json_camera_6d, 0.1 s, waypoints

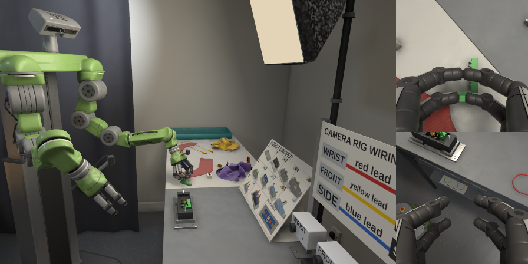R -253 220 800, 46 72 52, 57 21 -79, 34, tips 18 -25 147, 18 25 147, -18 25 147, -18 -25 147. L -58 245 1380, 42 90 -8, -56 19 -80, 0, tips 18 7 132, 18 -6 132, -18 -11 131, -18 12 131. Base. Camera 604, 2 -97 -25
{"right": {"position": [-0.253, 0.220, 0.800], "rotation": [0.682, -0.661, 0.312, 0.571, 0.214, -0.792], "gripper": 0.034, "thumb": [0.018, -0.025, 0.147], "index": [0.018, 0.025, 0.147], "middle": [-0.018, 0.025, 0.147], "ring": [-0.018, -0.025, 0.147]}, "left": {"position": [-0.058, 0.245, 1.380], "rotation": [0.712, -0.383, -0.588, -0.561, 0.194, -0.805], "gripper": 0.000, "thumb": [0.018, 0.007, 0.132], "index": [0.018, -0.006, 0.132], "middle": [-0.018, -0.011, 0.131], "ring": [-0.018, 0.012, 0.131]}, "base": [0.000, 0.000, 0.000]}

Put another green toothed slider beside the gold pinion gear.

{"right": {"position": [-0.253, 0.221, 0.799], "rotation": [0.690, -0.656, 0.305, 0.562, 0.219, -0.798], "gripper": 0.034, "thumb": [0.018, -0.025, 0.147], "index": [0.018, 0.025, 0.147], "middle": [-0.018, 0.025, 0.147], "ring": [-0.018, -0.025, 0.147]}, "left": {"position": [-0.058, 0.237, 1.378], "rotation": [0.704, -0.382, -0.599, -0.570, 0.199, -0.797], "gripper": 0.000, "thumb": [0.018, 0.007, 0.130], "index": [0.018, -0.003, 0.129], "middle": [-0.018, -0.005, 0.129], "ring": [-0.018, 0.009, 0.130]}, "base": [0.000, -0.001, -0.001]}
